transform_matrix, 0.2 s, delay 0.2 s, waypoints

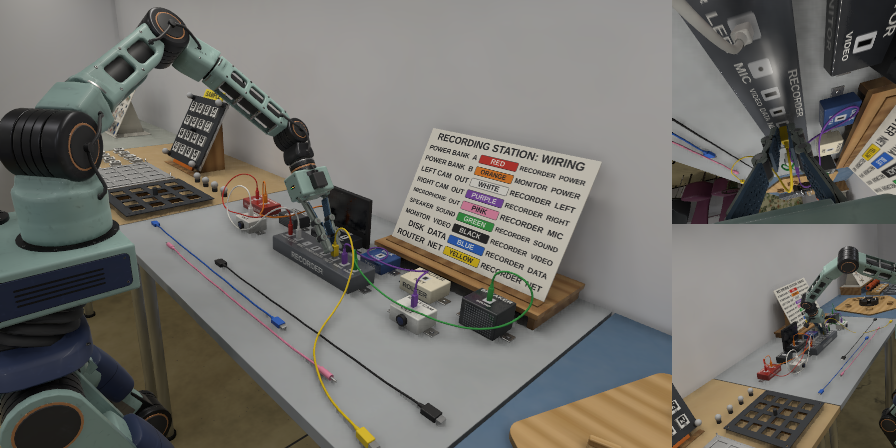R 559 -37 74, 0 -58 -82, 100 1 0, 14. Base. Camera -103 -822 533, 61 70 -37, 76 -64 3
matrix: -0.007 1.000 0.002 0.559 0.817 0.007 -0.576 -0.037 -0.576 -0.003 -0.818 0.074; gripper: 0.014
base: 0.000 0.000 0.000

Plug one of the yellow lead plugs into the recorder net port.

matrix: -0.013 1.000 -0.003 0.560 0.819 0.009 -0.574 -0.035 -0.574 -0.010 -0.819 0.066; gripper: 0.000
